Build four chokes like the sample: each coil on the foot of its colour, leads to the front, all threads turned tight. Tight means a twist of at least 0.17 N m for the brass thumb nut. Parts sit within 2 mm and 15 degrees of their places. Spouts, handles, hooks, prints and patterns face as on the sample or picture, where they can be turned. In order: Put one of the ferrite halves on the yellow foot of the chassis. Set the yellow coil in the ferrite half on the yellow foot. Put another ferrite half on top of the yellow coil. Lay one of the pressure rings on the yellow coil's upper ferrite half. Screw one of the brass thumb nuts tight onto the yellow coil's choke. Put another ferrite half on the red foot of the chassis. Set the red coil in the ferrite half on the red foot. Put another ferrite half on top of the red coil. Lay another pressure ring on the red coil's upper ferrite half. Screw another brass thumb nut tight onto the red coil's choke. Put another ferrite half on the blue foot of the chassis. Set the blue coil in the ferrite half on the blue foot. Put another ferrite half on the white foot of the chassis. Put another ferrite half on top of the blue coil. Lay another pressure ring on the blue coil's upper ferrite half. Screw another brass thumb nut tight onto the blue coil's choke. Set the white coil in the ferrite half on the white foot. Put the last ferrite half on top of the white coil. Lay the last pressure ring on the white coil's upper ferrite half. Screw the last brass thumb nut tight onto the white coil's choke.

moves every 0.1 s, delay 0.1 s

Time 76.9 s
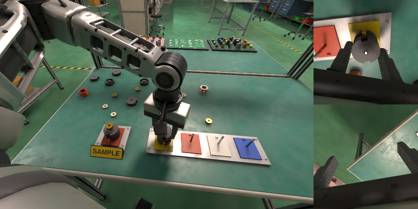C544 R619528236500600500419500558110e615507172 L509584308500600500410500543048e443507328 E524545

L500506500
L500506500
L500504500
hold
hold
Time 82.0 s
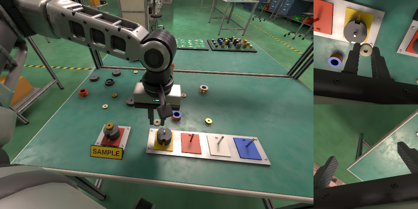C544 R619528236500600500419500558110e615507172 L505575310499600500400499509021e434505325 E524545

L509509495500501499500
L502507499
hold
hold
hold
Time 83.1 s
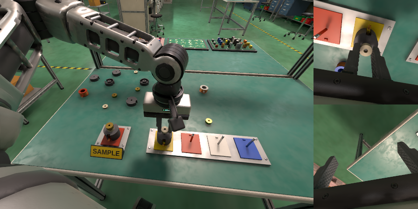C544 R619528236500600500419500558110e615507172 L509580308500600500400500510021e441506327 E524545

L500506500
L500505500
L500505500
L500506500
hold
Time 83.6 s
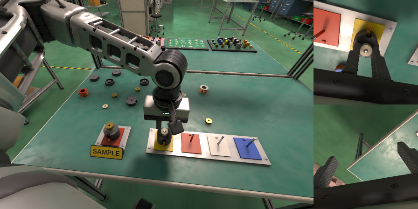C544 R619528236500600500419500558110e615507172 L509583308500600500400500510021e442508328 E524545

L500502500
hold
L500500500
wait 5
L500500500500500500512
hold
hold
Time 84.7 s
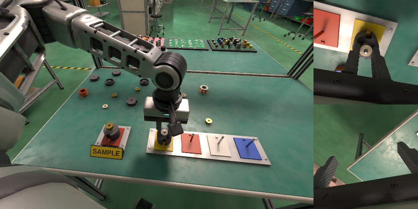C544 R619528236500600500419500558110e615507172 L509584308500600500400500510032e442508328 E524545

hold
hold
L500493500
L500485501500500500507
L502482510
L505483522
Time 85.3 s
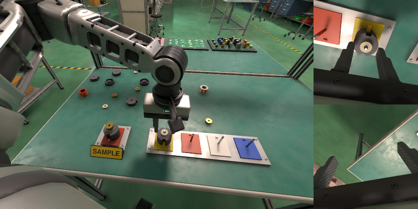C544 R619528236500600500419500558110e615507172 L509580309500600500401500510040e441507327 E524545

L509490537
L512499548
L513506554e510509504
L513508555500500500500e515508504
L513512554e518510504
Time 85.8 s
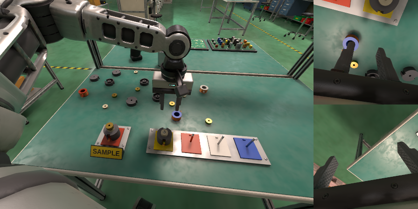C544 R619528236500600500419500558110e615508172 L514577332500600500400500510040e443509328 E524545

L513515551e521512504
L509517538
L505516522
L503512510
hold
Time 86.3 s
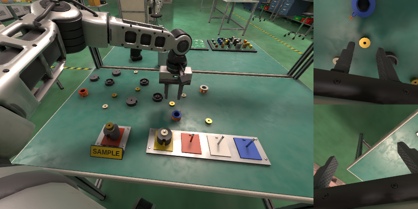C544 R619528236500600500419500558110e615507172 L519585351500600499400500510040e452515330 E524545

L500501500
hold
L500500500
L500508500
L500519499
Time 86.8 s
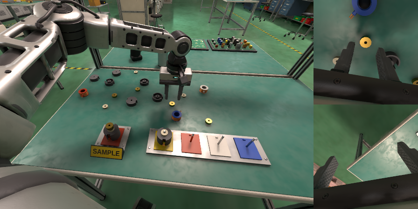C544 R619528236500600500419500558110e615507172 L519586352500600500400500510040e452515330 E524545

L500522499
L500517500
L500510500
L500505499500500500473
hold
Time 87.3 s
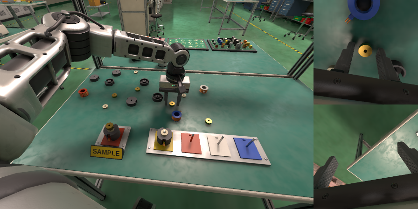C544 R619528236500600500419500558110e615507172 L519594351500600500400500510039e453520330 E524545

hold
hold
hold
L500492499500499500500
L499481497500497500500
L495472482500489500500
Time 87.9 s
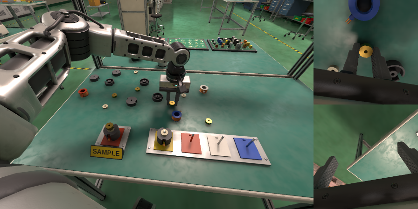C544 R619528236500600500419500558110e615507172 L519592351500600500400500509023e453519330 E524545

L491469462500480500500e480474495
L488471449500472500500
L486476443499467500500
L485481440499466500500
L485484440499468500500e488481493
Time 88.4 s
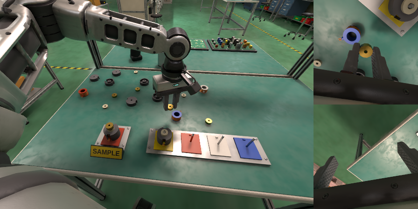C544 R619528236500600500419500558110e615507172 L514578328501600501407501464023e443508328 E524545

L487493450499475501500e496483494
L491503463499483501500e501492498
L495509479499491500500
L498509492
L500506499
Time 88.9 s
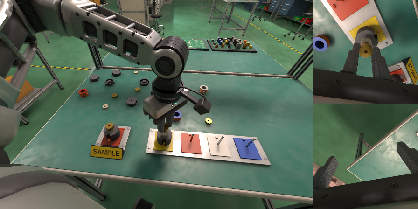C544 R619529236500600500419500558110e615508172 L508577308500600500424500435023e441503326 E524545

hold
L500500500
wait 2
L500501500
L500502500
L500504499
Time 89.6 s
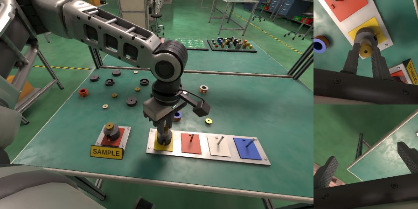C544 R619529236500600500419500558110e615508172 L508578308500600500424500435023e441503326 E524545

L500504499
L500504500
L500504500
L500503500
hold
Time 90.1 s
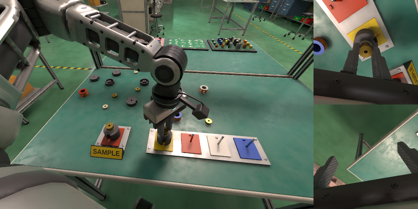C544 R619529236500600500419500558110e615508172 L508580308500600500424500435023e442504327 E524545

hold
L500501500500523500500
L500501500500546500500
L500501500500555500500e499504501
L500501500500556500500
L500501500500557500500
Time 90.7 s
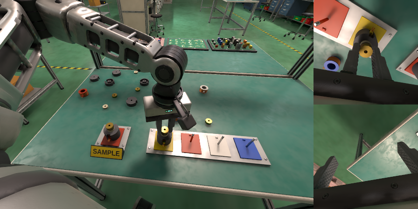C544 R619528236500600500419500558110e615508172 L508580308500600500400500493023e441506327 E524545

L500501500500557500500e500505501
L500501501500557500500
L500501501500557500500
L500501501500557500500e499504501
L500502501500557500500
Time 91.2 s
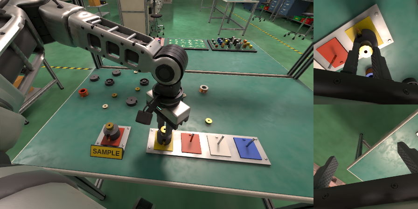C544 R619528236500600500419500558110e615507172 L509580308500600500444500583023e441509328 E524545

L500502501500557500500
L500502501500556500500e499503501
L500502501500556500500
L500502501500557500500
L500502501500557500500e499504501
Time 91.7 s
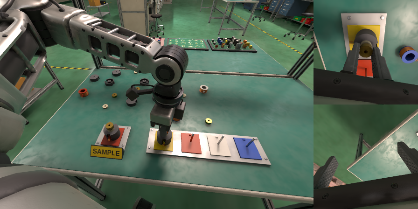C544 R619528236500600500419500558110e615507173 L509580308500600500543500590023e441510328 E524545

L500502500500557500500
L500502500500557500500
L500502500500557500500e499504501
L500502500500557500500
L500502500500557500500
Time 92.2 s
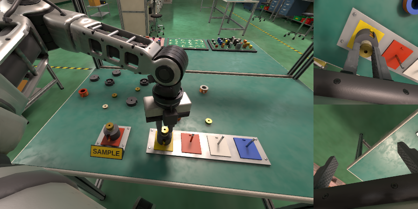C544 R619528236500600500419500558110e615508172 L509580308500600500598500518023e441513329 E524545

L500502500500556500500e500502500
L500502500500556500500
L500502500500557500500
L500502500500557500500e499504501
L500502500500557500500
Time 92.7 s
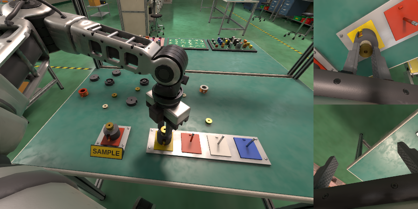C544 R619528236500600500419500558110e615507172 L509580308500600500557500418023e440514329 E524545

L500502500500553500500
L500502500500534500500
hold
hold
hold
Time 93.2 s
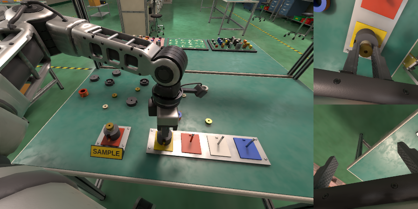C544 R619528236500600500419500558110e615508172 L508580308500600500500500400023e440516329 E524545

Re497495498 L500500500
hold
hold
hold
L500500500500500500510
L500500500500500500509
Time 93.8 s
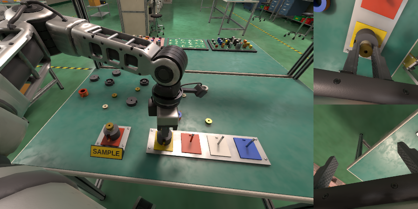C544 R619528236500600500419500558110e614506172 L508580308500600500500500400023e440516329 E524545

hold
hold
L500500500500492500500
L500501500500471500500
L500501500500453500500
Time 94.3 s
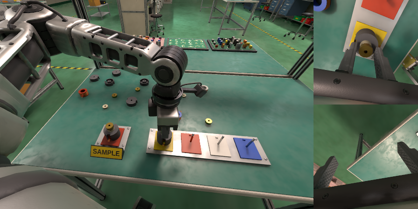C544 R619528236500600500419500558110e614506172 L508580308500600500504500400032e440516329 E524545

L500500500500446500500e500497500
L500499500500445500500
L500500500500445500500e502495499
L500501500500445500500
L500500500500445500500
